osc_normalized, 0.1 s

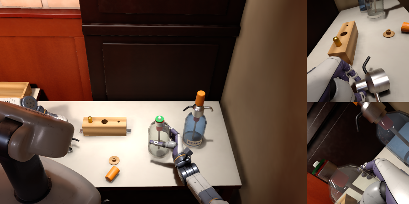R 626 -60 888, 7 100 0, 100 -7 0, 91, tips 13 -7 124, 21 102 125, 3 96 125, -13 97 122, -28 106 101. L 474 342 796, -21 -27 -94, -79 61 0, 9, tips 16 -31 124, 16 -66 125, 7 -45 63, -10 -43 56, -22 -42 51. Base. Camera -170 -382 1884, 66 30 -69, 44 -90 4

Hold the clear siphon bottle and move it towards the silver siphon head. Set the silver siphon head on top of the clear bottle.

[-0.034, 0.074, 0.025, -0.009, -0.003, 0.026, -0.58, 0.000, 0.000, 0.000, 0.000, 0.000, 0.000, 0.000, 0.000, 0.000, 0.000, 0.000, 0.000, 0.000, -0.006, 0.006, 0.003, 0.003, 0.060, 0.000, 0.000, 0.000, 1.00, 0.000, 0.000, 0.000, 0.000, 0.000, 0.000, 0.000, 0.000, 0.000, 0.000, 0.000, 0.000, 0.000, 0.000, 0.000, 0.000, 0.000, 0.000]
